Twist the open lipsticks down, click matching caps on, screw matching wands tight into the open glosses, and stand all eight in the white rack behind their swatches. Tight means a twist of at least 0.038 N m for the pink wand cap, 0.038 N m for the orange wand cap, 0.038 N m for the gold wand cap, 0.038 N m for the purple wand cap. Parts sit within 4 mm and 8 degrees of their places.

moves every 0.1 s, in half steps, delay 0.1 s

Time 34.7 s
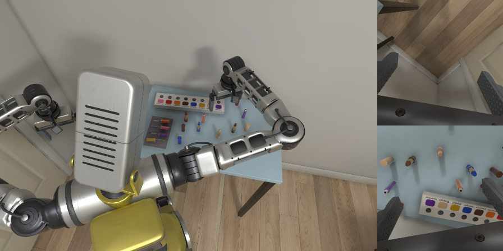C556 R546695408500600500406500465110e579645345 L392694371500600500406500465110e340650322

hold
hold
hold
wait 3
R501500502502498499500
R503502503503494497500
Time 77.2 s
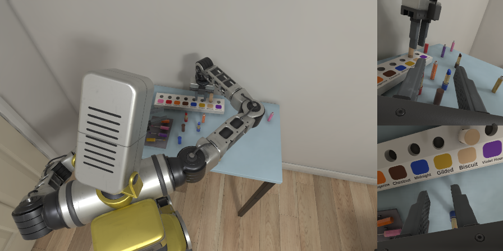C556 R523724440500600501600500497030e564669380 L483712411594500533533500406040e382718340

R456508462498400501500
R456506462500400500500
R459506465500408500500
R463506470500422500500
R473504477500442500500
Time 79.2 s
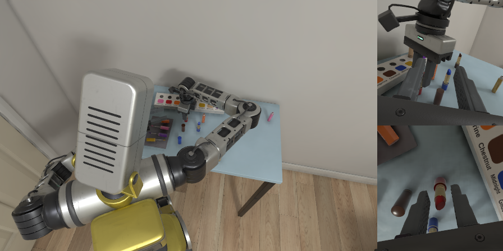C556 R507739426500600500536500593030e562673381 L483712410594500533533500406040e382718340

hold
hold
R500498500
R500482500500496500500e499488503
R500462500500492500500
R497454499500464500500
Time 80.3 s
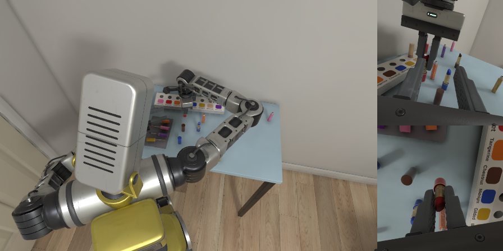C556 R505725424500600500475500597014e563669381 L483712410594500533533500406040e382718340

R474450479500398500500e491484510
R473450477500398500500e488482508
R471454476500400500500e489482510
R469460477497400499500
R467464477499398498500
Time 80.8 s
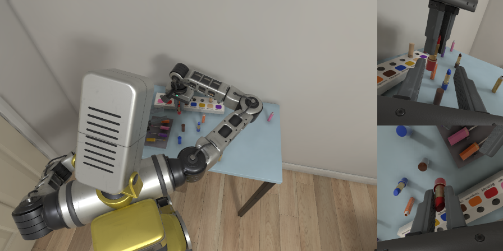C556 R498712418500600501407499537014e561665383 L483712410594500533533500406040e382718340

R465472478500398500500
R462478481500400500500
R460484482500402500500
R463492483500410500500
R466498486500422500500e476494517
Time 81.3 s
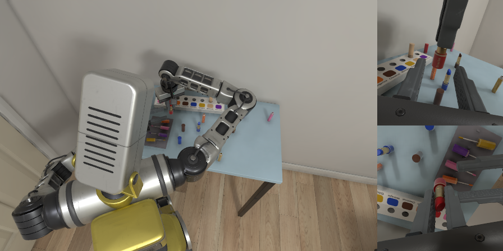C556 R488705413500600500415500448014e555664388 L483712411594500533533500406040e382718340

R469500489498448501500
R469500489500474500500
R478502492500490500500
hold
hold
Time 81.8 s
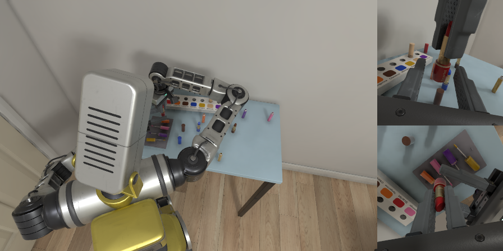C556 R480705410500600500443500418014e549663392 L483712410594500533533500406040e382718340

hold
L500500500500500500460
hold
hold
hold
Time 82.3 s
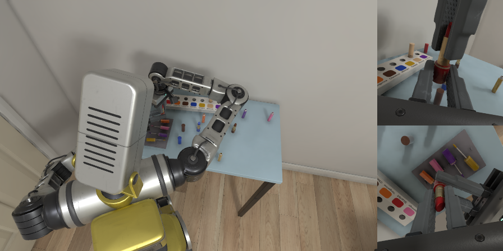C556 R480705410500600500443500418014e549663392 L483712410594500533533500406018e382718340

R500500500500516500500
R500500500500556500500
R500500500500590500500
R500500500500602500500
R501500502499604498500e500492500
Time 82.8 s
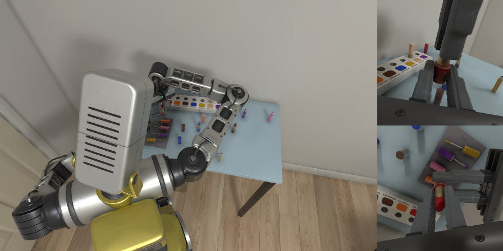C556 R480705410500600500413500451014e549663392 L483712410594500533533500406018e382718340

R501500502499604498500
R500500500501604497500
R502500499501606497500
R502500499502606499500e501490497
R500500500500604500500
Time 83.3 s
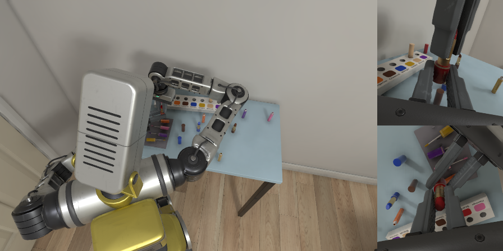C556 R480705410500600499410501544014e549662392 L483712410594499533533499406018e382718340

R500498500499604498500
R500498500499606498500
R500500500499606498500
R500500500500604500500
R500500500500604500500e503490497
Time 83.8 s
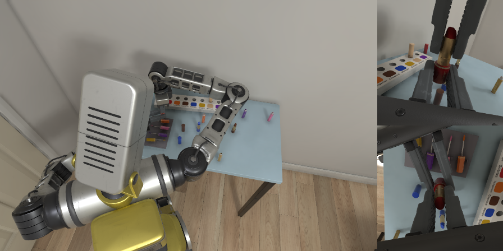C556 R480705410500600499485501599014e549660392 L483712411594500533533499406018e382718340

R500500500501606497500
R500500500499606498500
R500500500500604500500
R500500500500604500500
R500498500500606500500
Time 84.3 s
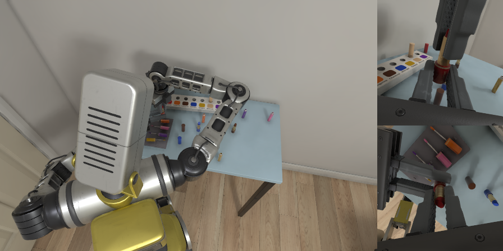C556 R480705410500600499573501569014e549659392 L483712411594500533533500406018e382718340

R500500500499606498500e501488497
R500500500499606498500
R500498500500606500500
R500498500502604499500
R500500500501604497500
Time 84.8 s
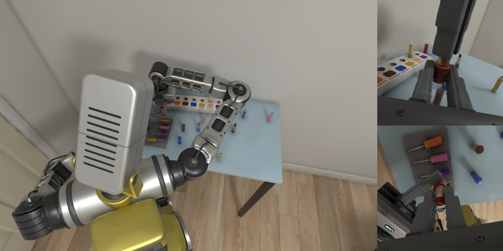C556 R480705409499600499598501478014e550657391 L483712410594500533533500406018e382718340

R500500500499606498500
R501500502500606500500
R501500502500604500500e501488497
R500500500500592500500
R500500500499562498500 L499500498
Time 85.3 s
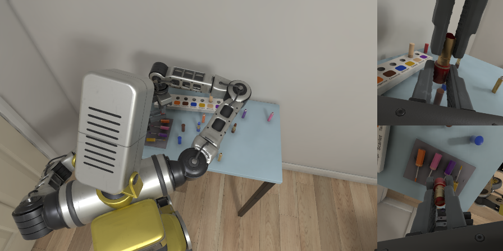C556 R480705410499600500539500408014e550656391 L483712411594500533533500406018e382718340

R500500500500532500510
R500500500500512500508
hold
R500500500
R500500500500484500500
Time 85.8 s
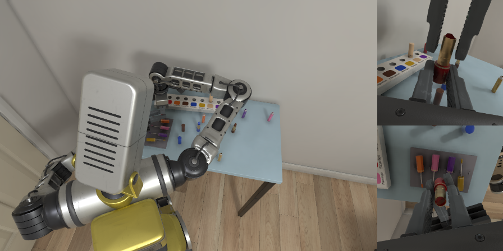C556 R480705409499600500518500402022e550656391 L483712410594500533533500406018e382718340

R500500500500448500500
R500500500500416500500
R500500500500402500500
R500500500500400500500
R500500500501402502500e500502500
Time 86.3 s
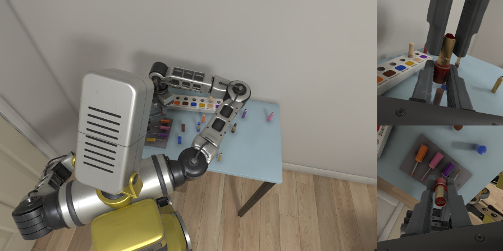C556 R480705410499600499572500430022e550657391 L483712410594500533533500406018e382718340

R500500500500402500500
R502500499500400500500
R500500500500400500500
R500500500501402502500
R500500500501402502500e500502500
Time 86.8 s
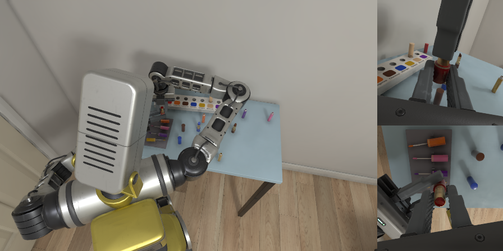C556 R480705410500600499599500514022e549658391 L483712410594500533533500406018e382718340

R502500499500400500500
R500500500500400500500
R500500500500402500500
R500500500501402502500e500502500
R500500500501402502500
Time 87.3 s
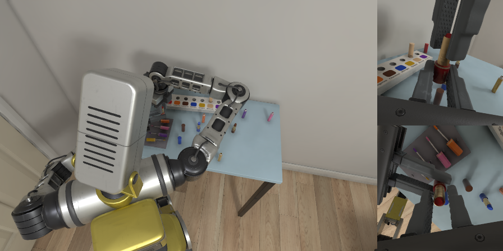C556 R480705410500600499550501587022e549660392 L483712410594500533533500406018e382718340

R500500500500416500500
R500500500500452500500
hold
hold
R500500500500502500489
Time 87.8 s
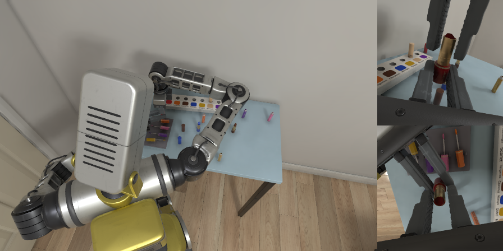C556 R480705410500600499504501600022e549660392 L483712410594500533533500406018e382718340

hold
R501500502500502500500
R500500500500532500500
R500500500500572500500
R500500500499594498500e501488497
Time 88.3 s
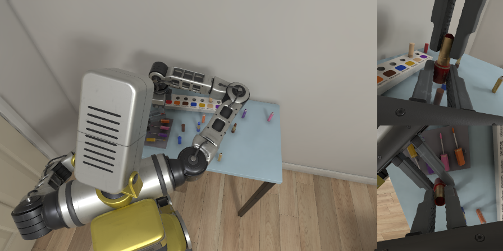C556 R480705410500600499520501598014e549660392 L483712410594500533533499406018e382718340

R500500500499598498500
R500500500500598500500
R500500500500598500500
R500500500500600500500
R500500500499600498500
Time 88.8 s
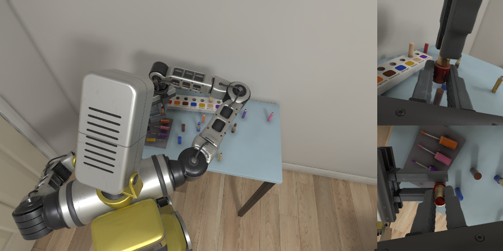C556 R480705409499600499589501545014e550659391 L483712410594500533533500406018e382718340

R500500500499598498500
R501500502499598498500e499488498
R501500502502600499500
R500500500502600499500
R500500500499598498500
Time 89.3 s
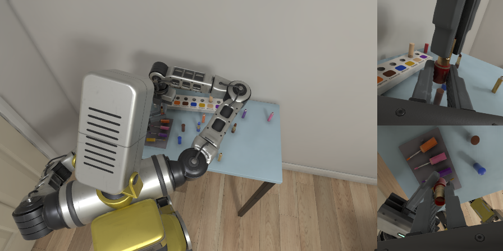C556 R480705409499600500590501456014e550657391 L483712410594500533533500406018e382718340

R500500500499598498500
R501500502500600500500
R500500500500596500500
R498500501500566500500
R498500501500528500500
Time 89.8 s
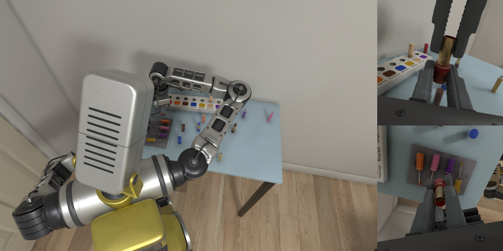C556 R480705409499600500524500403014e550656391 L483712410595500533533500405018e382718340

hold
hold
R500500500500500500516
hold
hold
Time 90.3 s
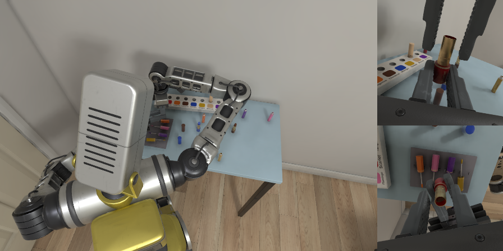C556 R480705410499600500519500402030e550656391 L483712410595500533533500405018e382718340

hold
R508504504500504500500
R527508512503512501500e519502487
R553516524503520501500e540508474
R582524538505532503500e557518457
R605530549506542504500e567524443
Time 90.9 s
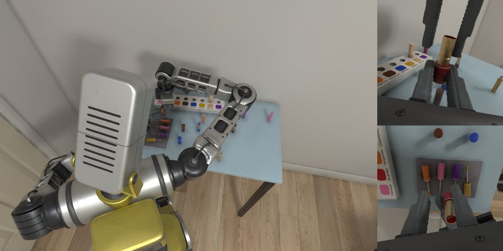C556 R488707413499600501508501400030e554657388 L483712410594500533533500406018e382718340

R618532555506546504500
R623534558506548504500
R623536558506550504500
R623536558506550506500
R623534558506548506500
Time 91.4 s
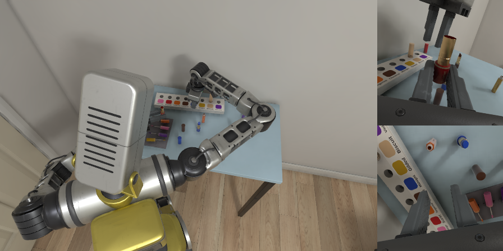C556 R520716428496600508464506407030e570664373 L483712410594500533533500406018e382718340

R623534558504548507500
R621534558505548509500
R621534558505550509500
R623534558505550509500
R616534556505546509500
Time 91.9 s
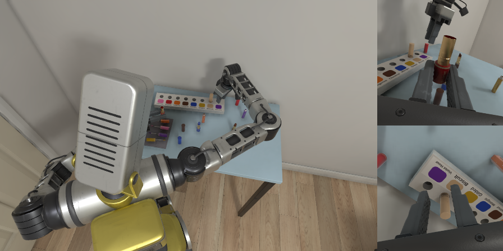C556 R553726443493599514426504433030e575667366 L483712410594500533533500406018e382718340

R601530550504540507500
R580522543503532508500e478500535
R555514530502522506500e481500530
R532508521503514503500e487502519
R514504510e494502508
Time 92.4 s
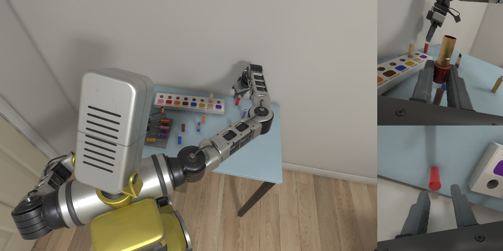C556 R575732454491598519409500458030e570668372 L483712410594500533533499406018e382718340

Re499500503
hold
hold
hold
R498518501
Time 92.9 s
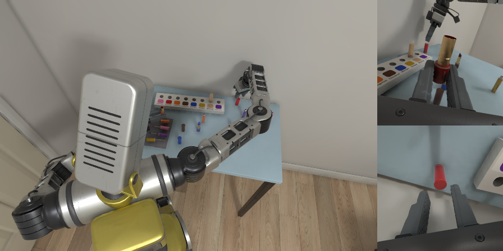C556 R576732455491598519409500459030e569668374 L483712410594500533533500406018e382718340

R496538501497500499500
R497548499
R498544501
R500532500
R500522500
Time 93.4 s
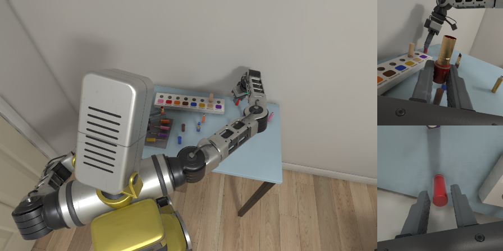C556 R576742455492598518409500459030e568670376 L483712410594500533533500406018e382718340

R500512500
R500506500500500500470
hold
hold
hold
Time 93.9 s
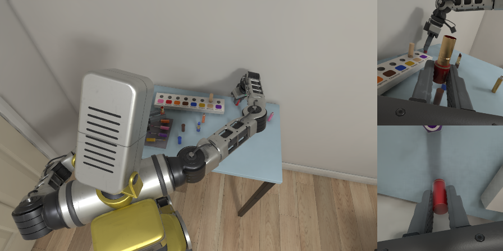C556 R576744455492598518409500459018e567672376 L483712410594500533533500406018e382718340

R499496498
R497480497
R490458495500498500500
R475432489499480498500
R455416479496458495500
R427420466496446493500
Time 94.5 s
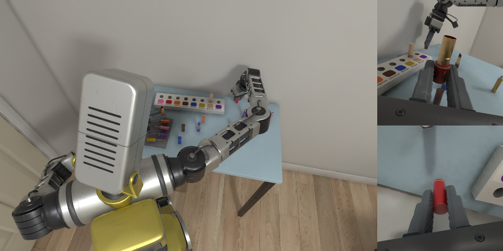C556 R573736454491598518411501454018e570669373 L483712410594500533533500406018e382718340

R404434454494442494500
R394446449494440494500
R390450449494440496500
R389450447495438497500
R387450447494438500500e491486511
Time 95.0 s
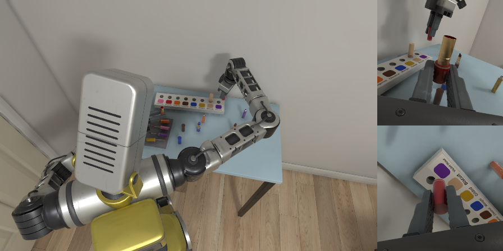C556 R552719443491599510442503419018e573666368 L483712410595500533533500405018e382718340

R387450447494438500500e486484520
R387450447494438502500e480482528
R387450447494438502500e477480531
R387450447495438504500
R388450449495438504500
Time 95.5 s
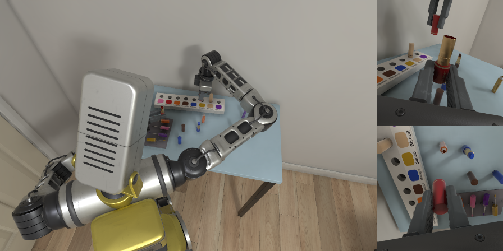C556 R520704428489599499501499400018e570662373 L483712410594500533533500406018e382718340

R390450449496438506500
R390450449496440508500
R394454449496442508500
R407474457496444508500
R427496466497450509500e459486529
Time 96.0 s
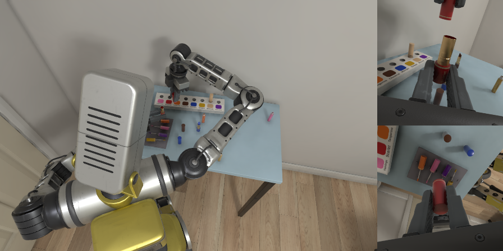C556 R490691414488599489555498416018e557655385 L483712410594500533533500406018e382718340

R459514478496464508500
R484520491497480505500
R496518499499490503500
R498508501501496502500
R500502500
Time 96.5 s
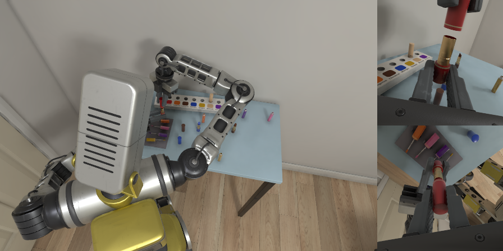C556 R480693409487598483577499436018e551655389 L483712410594500533533500406018e382718340

hold
hold
hold
R500502500
R500504500
R499508498
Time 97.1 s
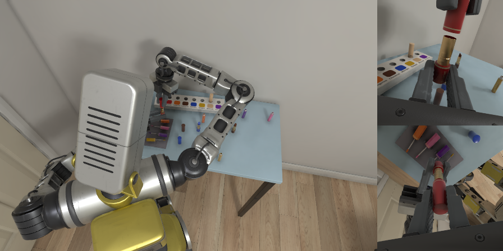C556 R480694409486598483577500436018e552655389 L483712410594500533533500406018e382718340

R499510498
R500512500
R500512500
R500512500
R500510500
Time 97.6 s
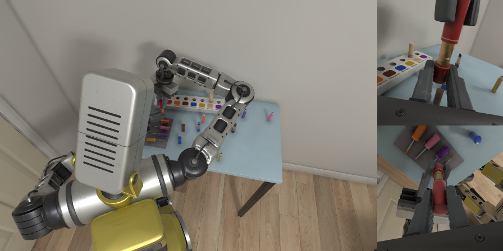C556 R480697409486598483577500436018e552656389 L483712410594500533533500406018e382718340

R500510500
R500512500
R500512500
R500512500
R500512500
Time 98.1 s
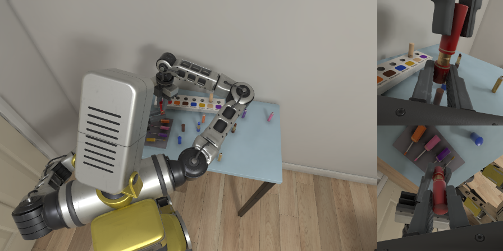C556 R480700409487598483577500436018e552657389 L483712410594500533533500406018e382718340

R500512500
R500510500
R500510500
hold
hold
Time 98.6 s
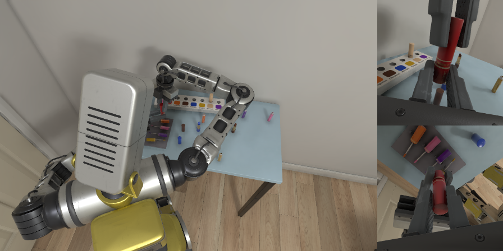C556 R480702409487598483577500436018e553658389 L483712410594500533533500406018e382718340

hold
R500516500
R500530500
R500538500
R502540499
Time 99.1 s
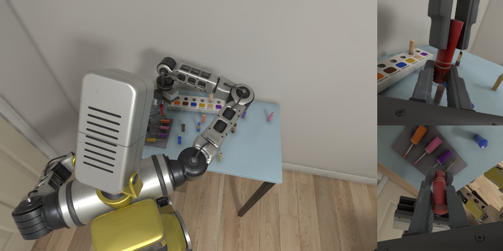C556 R479705409486598484577500436018e553659389 L483714410594502533533499406018e382718340

R502540499 L504480499503500497500
R504538499 L504476499
R504534499
R503528497
R503512497
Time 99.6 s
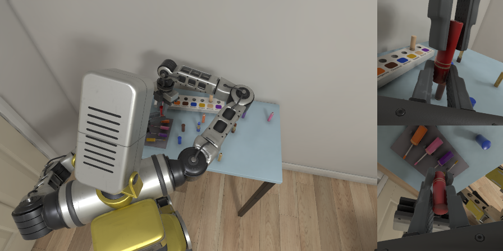C556 R479707409485597483577501436018e553660389 L482716410594504533533499406018e381718340

R504494499
R502486499
R499486498
R499492498
R499496498
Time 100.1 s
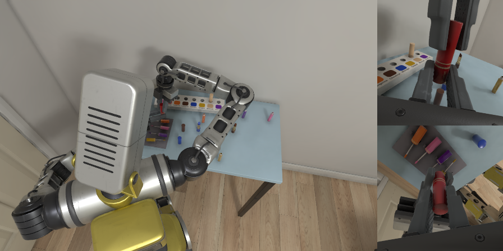C556 R480703409487598484577500436018e553659389 L483711411594500533533500406018e381717340

hold
hold
R500498500 L500506500500500500522
hold
hold
hold
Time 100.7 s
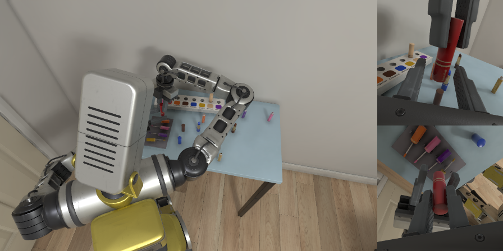C556 R480702409486598483577500436018e552658389 L483712410594500533533499406040e382718340

R500488500
R500466500
R501454516502510499500
R503458546501530497500
R507490578501542497500e485486507
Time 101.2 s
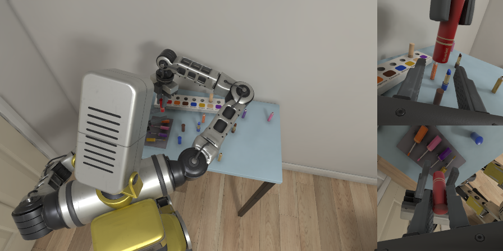C556 R480695412486598485573500432018e552657390 L483712410594500533533500406040e382718340

R509538601501542497500
R510568611502540499500
R511580613502540499500
R511582614503540501500
R511582613503538501500
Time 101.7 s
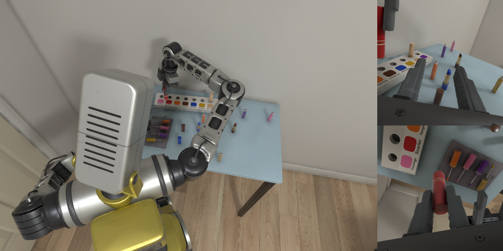C556 R482707439482598491542499409018e545658394 L483712410594500533533499406040e382718340

R511580600503536501500
R507578578502534499500
R505568551502526499500
R502552525503516501500
R501532508503508501500
